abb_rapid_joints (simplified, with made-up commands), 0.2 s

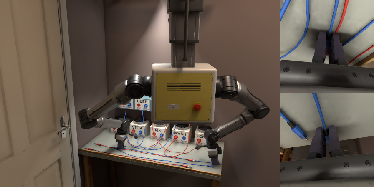R joints 52 47 -123 124 -147 75 28, 193 -246 16, -6 -20 -98, 95 -32 1, 10. L joints 19 55 -55 100 43 -74 119, 382 375 17, 2 12 -99, -97 23 1, 11. Torso joints 537. Base. Camera -1231 137 838, 96 6 -26, 6 -100 -1
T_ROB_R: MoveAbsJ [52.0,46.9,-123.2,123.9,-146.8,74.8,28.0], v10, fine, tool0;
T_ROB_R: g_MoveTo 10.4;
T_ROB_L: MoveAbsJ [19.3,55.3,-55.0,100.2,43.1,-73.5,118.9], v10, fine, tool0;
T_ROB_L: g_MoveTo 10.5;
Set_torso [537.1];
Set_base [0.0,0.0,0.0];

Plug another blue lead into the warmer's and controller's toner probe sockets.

T_ROB_R: MoveAbsJ [52.4,47.1,-123.0,125.1,-146.5,75.7,28.3], v30, fine, tool0;
T_ROB_R: g_MoveTo 0.0;
T_ROB_L: MoveAbsJ [19.1,55.7,-54.9,101.1,42.8,-73.7,119.6], v20, fine, tool0;
T_ROB_L: g_MoveTo 0.1;
Set_base [0.2,-0.1,0.0];
